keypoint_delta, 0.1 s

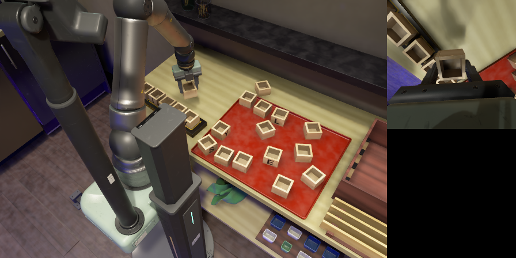R -83 888 977, 0 100 0, 96 0 27, 56. Base. Camera 1795, -5 76 64, 100 7 0

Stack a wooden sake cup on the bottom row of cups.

R454495516511500495486500506 B500500500
